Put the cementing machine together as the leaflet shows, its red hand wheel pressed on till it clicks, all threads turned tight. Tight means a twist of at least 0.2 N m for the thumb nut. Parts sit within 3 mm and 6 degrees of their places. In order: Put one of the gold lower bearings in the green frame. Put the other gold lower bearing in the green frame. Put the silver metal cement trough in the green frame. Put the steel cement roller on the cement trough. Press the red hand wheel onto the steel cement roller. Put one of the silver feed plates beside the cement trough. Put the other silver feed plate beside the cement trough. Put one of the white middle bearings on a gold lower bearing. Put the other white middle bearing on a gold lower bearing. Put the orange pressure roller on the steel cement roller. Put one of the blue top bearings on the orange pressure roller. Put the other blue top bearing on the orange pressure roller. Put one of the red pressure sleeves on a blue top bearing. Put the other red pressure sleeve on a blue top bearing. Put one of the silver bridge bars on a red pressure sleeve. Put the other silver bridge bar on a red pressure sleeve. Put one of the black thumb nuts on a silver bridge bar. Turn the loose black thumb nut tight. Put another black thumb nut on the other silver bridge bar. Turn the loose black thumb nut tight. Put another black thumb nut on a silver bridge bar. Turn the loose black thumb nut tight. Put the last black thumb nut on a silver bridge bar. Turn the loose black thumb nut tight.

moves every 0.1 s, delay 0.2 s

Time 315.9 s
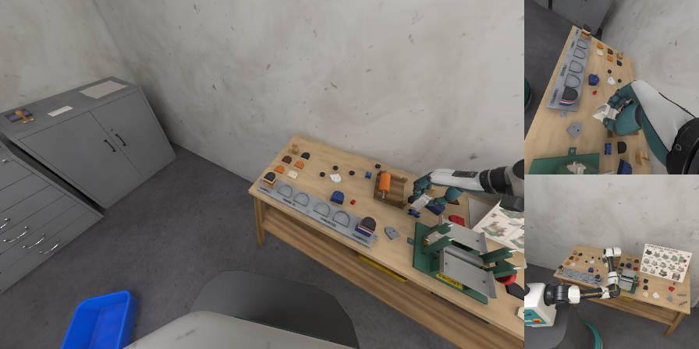C550 R625617324500600500441499580017t515530624i522562625m504562626r487556622l472558609e616590234

B493483505
B495489503
B497494502
B498497501
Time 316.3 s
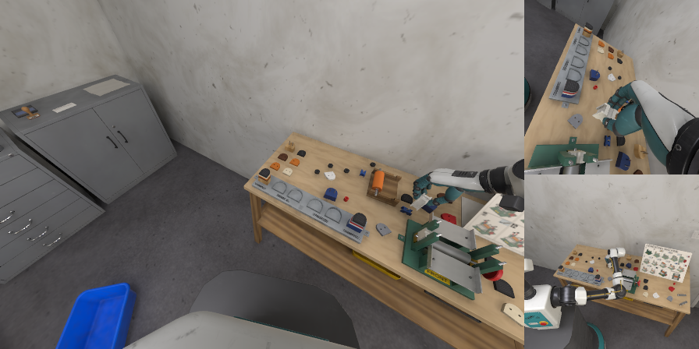C550 R625617324499600500441499581017t515530624i522562625m504562626r487556622l472558609e615590234

B498496502
B495492503
B492486504
B489481505
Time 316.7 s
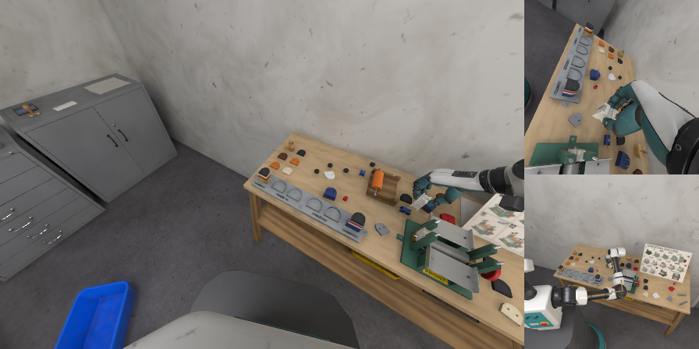C550 R626617324500600500441500580017t515530624i522562625m504562626r487556622l472558609e617590233

B487477507
B484473509
B482470510
B481467510
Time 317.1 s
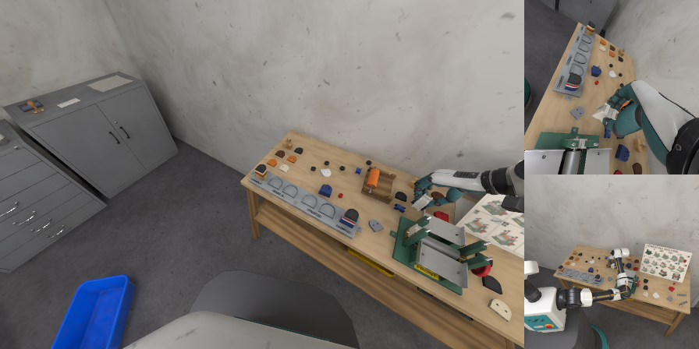C550 R626617323500600500441500581017t515530624i522562625m504562626r487556622l472558609e617590233

B480465511
B479463512
B478463512
B478462512
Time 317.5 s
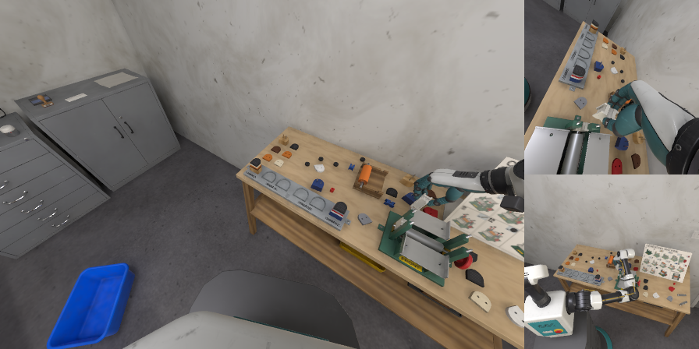C550 R626617324500600500441499581017t515530624i522562625m504562626r487556622l472558609e617590234

B478463512
B478463512
B479465511
B482468510
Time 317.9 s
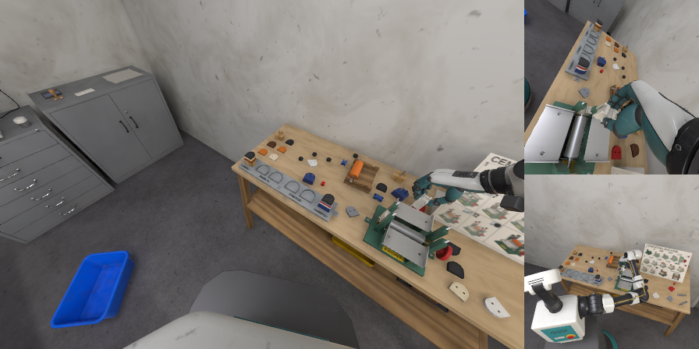C550 R626617324500600500441499581017t515530624i522562625m504562626r487556622l472558609e616590234

B483471509
B485474508
B487479507
B490483506
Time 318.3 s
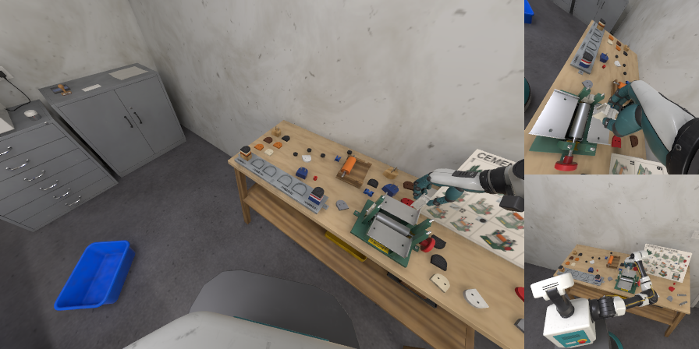C550 R625617324500600500441499581017t515530624i522562625m504562626r487556622l472558609e616590234

B493487504
B495492502
hold
hold
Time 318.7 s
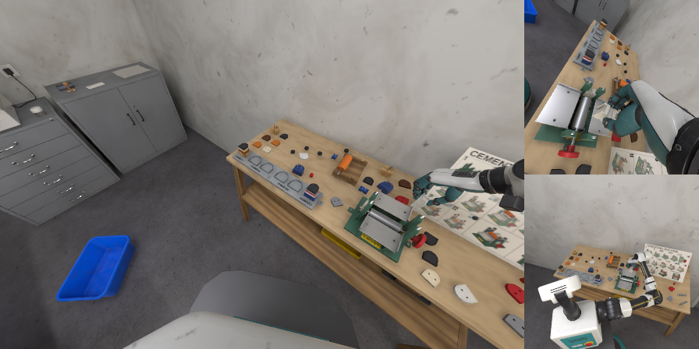C550 R625617324500600500441499581017t515530624i522562625m504562626r487556622l472558609e616590234

hold
hold
hold
hold
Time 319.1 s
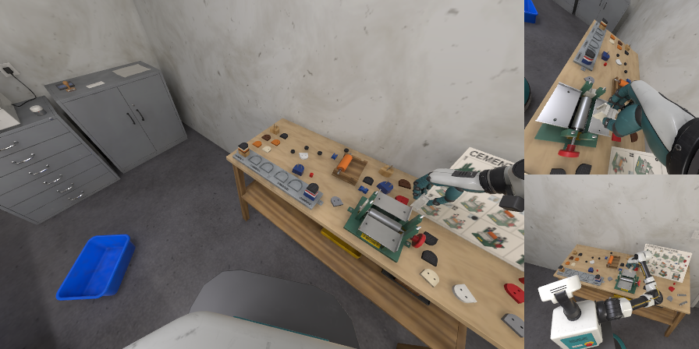C550 R625617324500600500441500580017t515530624i522562625m504562626r487556622l472558609e617590234

hold
hold
hold
R505504488500492500500
R511510477500485500500
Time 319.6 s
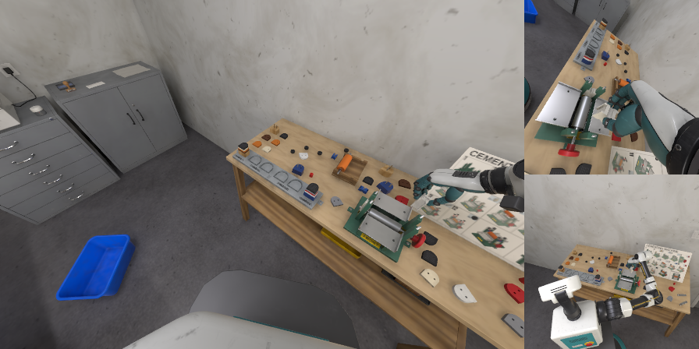C550 R625617324500600500441499581017t515530624i522562625m504562626r487556622l472558609e616590234

R514516473500484499500
R510519479500487499500
R504519488
R500517495499497500500
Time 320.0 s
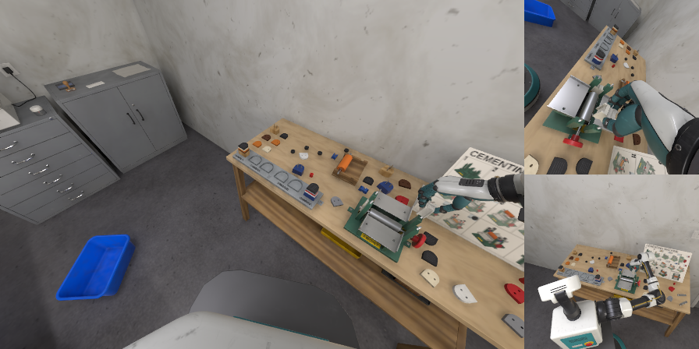C550 R630622317500600501428500570017t515530624i522562625m504562626r487556622l472558609e619586229

R498510499
R499504500
hold
hold
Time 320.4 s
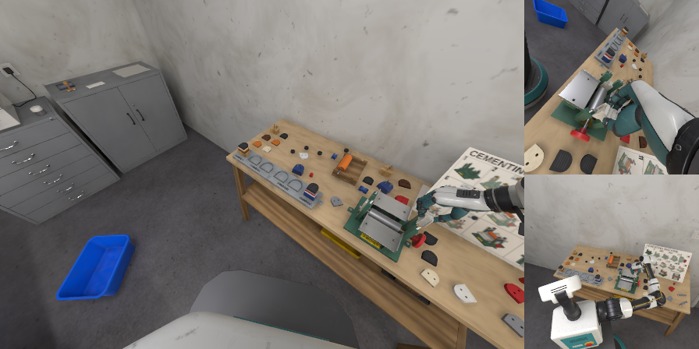C550 R630628314500600500425500566017t515530624i522562625m504562626r487556622l472558609e618588229

hold
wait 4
R499500500501500501500
R499502500502500502500
R499504500502500502500
